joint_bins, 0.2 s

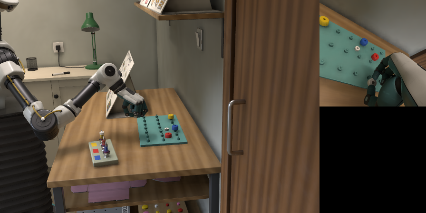R joints 24 48 112 25 -96 46, 495 -475 85, 0 0 -100, 79 -61 0, 5, tips 18 33 106, 18 60 108, 6 44 64, -10 42 58, -22 41 52. Torso joints 238. Base. Camera -87 -1795 594, 44 84 -30, 88 -47 -3

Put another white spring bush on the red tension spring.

128 128 128 128 128 128 2 128 128 128 128 128 128 128 128 128 128 128 128 128 128 128 128 132 140 109
